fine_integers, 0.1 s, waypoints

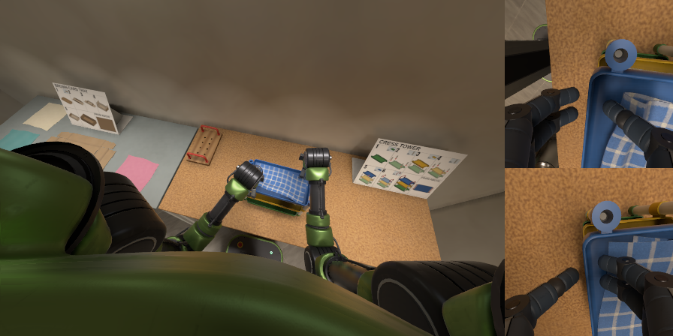R 501 -148 240, -5 -2 -100, -100 7 5, 20, tips 0 -19 145, 12 18 147, -12 18 147. L 357 69 241, -15 -2 -99, 99 -8 -15, 25, tips 0 23 146, 12 -18 146, -12 -18 146. Base. Camera 95 14 975, 45 10 -89, 22 -97 0
50075,-14812,23988,21020,-22597,-301,2009,0,-1895,14498,1151,1799,14680,-1152,1850,14692,35657,6933,24076,-22358,-20726,1916,2459,0,2342,14575,1151,-1839,14617,-1152,-1816,14641,0,0,0

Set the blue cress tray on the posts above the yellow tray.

50048,-14740,24332,21022,-22597,-297,2066,0,-1903,14494,1151,1737,14598,-1152,1922,14601,35644,7001,24344,-22299,-20762,1964,4046,0,3128,14586,1151,-2639,14617,-1151,-2616,14641,-23,-52,-6
